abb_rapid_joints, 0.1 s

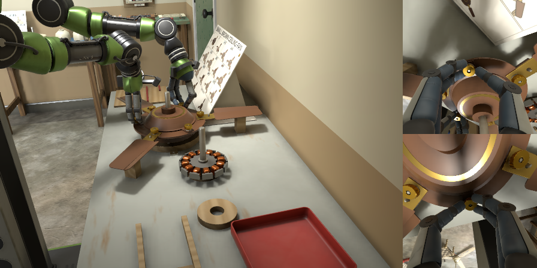R joints -40 -9 91 25 -54 134, 332 35 84, -2 -7 -100, -23 -97 7, 11, tips 0 -16 143, 12 11 146, -12 12 146. L joints -10 2 80 31 -59 122, 489 109 86, -4 5 -100, 54 -84 -6, 16, tips 0 18 143, 12 -13 146, -12 -16 146. Torso joints 833. Base. Camera 312 -995 526, 19 87 -45, 97 -23 -4
T_ROB_R: MoveAbsJ [-40.2,-9.0,90.8,25.3,-54.3,133.9], vmax, fine, tool0;
T_ROB_R: g_MoveTo 10.9;
T_ROB_R: Set_thumb [0.0,-16.2,143.2];
T_ROB_R: Set_index [11.5,11.4,145.6];
T_ROB_R: Set_middle [-11.5,12.2,145.7];
T_ROB_L: MoveAbsJ [-9.7,1.9,79.6,30.8,-59.0,121.8], vmax, fine, tool0;
T_ROB_L: g_MoveTo 15.9;
T_ROB_L: Set_thumb [0.0,18.1,143.3];
T_ROB_L: Set_index [11.5,-13.4,146.1];
T_ROB_L: Set_middle [-11.5,-16.5,146.3];
Set_torso [832.7];
Set_base [0.0,0.0,0.0];

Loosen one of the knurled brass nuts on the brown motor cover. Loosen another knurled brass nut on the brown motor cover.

T_ROB_R: MoveAbsJ [-36.6,-4.4,86.3,37.2,-77.4,93.2], vmax, fine, tool0;
T_ROB_R: g_MoveTo 0.0;
T_ROB_R: Set_thumb [0.0,13.9,125.7];
T_ROB_R: Set_index [11.5,-14.7,131.7];
T_ROB_R: Set_middle [-11.5,-13.1,132.3];
T_ROB_L: MoveAbsJ [-8.0,6.3,75.4,36.9,-79.4,90.8], vmax, fine, tool0;
T_ROB_L: g_MoveTo 16.3;
T_ROB_L: Set_thumb [0.0,18.6,143.0];
T_ROB_L: Set_index [11.5,-13.4,145.8];
T_ROB_L: Set_middle [-11.5,-16.7,146.1];
Set_base [0.0,-0.1,0.0];
